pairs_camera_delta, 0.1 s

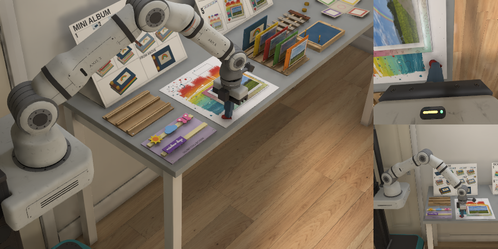R 140 -38 2020, -1 77 64, 74 43 -51, 0. Base. Camera 1286, 1 -77 -64

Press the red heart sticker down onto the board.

position x=+0 y=+6 z=+5 rotation rx=-0.1 ry=-0.1 rz=+0.1 grip=+1 | base forward=+0 left=+0 turn_left=+0.0
